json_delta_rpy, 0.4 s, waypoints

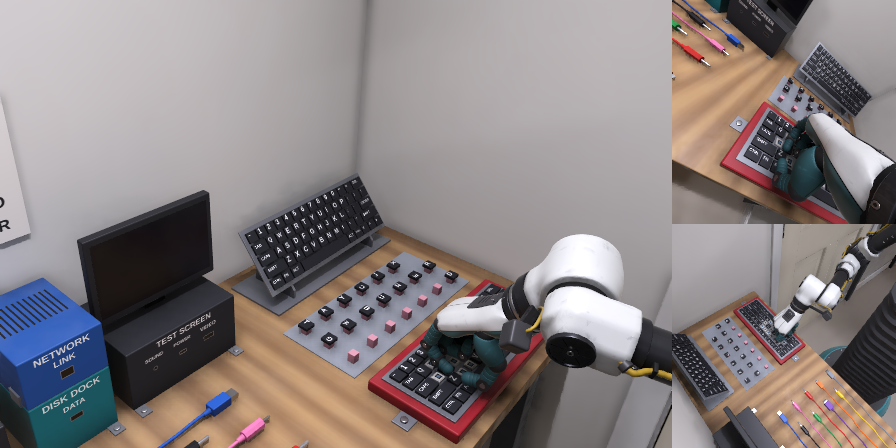R 379 -347 823, 0 0 -100, 99 -10 0, 5, tips 18 32 107, 18 59 108, 6 44 67, -10 41 59, -22 40 54. Base. Camera 202 226 1360, 47 -73 -49, -82 -56 5

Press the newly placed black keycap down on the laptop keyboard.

{"arm": {"position": {"x": 0.1, "y": 0.0, "z": 0.0}, "grip": 0.14, "thumb": {"thumb_x": 0.0, "thumb_y": -4.5, "thumb_z": 0.0}, "index": {"index_x": -1.0, "index_y": 7.6, "index_z": 0.0}, "middle": {"middle_x": 0.0, "middle_y": 0.0, "middle_z": 5.8}, "ring": {"ring_x": 0.0, "ring_y": 0.0, "ring_z": 2.0}, "little": {"little_x": 0.0, "little_y": 0.0, "little_z": 2.5}}}
